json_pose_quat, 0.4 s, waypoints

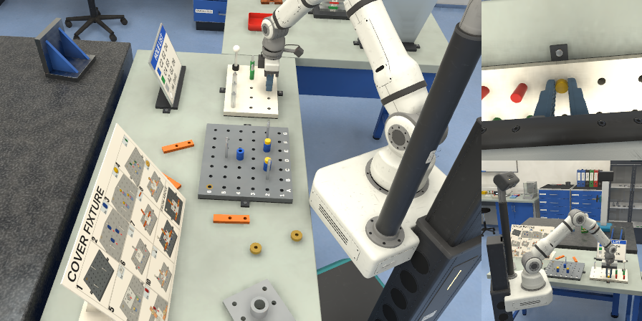R 633 69 884, 0 0 -100, -89 46 0, 16. Base. Camera -497 772 1816, 63 -34 -70, -44 -90 4
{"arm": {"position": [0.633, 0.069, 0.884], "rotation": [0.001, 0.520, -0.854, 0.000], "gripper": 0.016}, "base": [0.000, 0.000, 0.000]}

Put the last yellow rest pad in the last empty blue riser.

{"arm": {"position": [0.627, 0.075, 0.920], "rotation": [0.000, 0.520, -0.854, 0.000], "gripper": 0.008}}
